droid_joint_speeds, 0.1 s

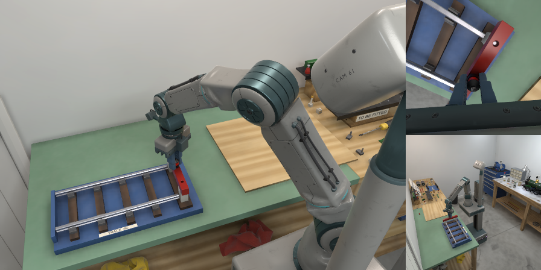R joints -59 28 -35 103 19 55 -15, 478 258 125, 1 -1 -100, 52 -86 1, 19. Torso joints 507. Camera -251 472 846, 72 -30 -63, -40 -92 -1

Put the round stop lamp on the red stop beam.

[0.00, -0.01, 0.00, 0.01, 0.00, -0.01, 0.00, 1.00, 0.000]
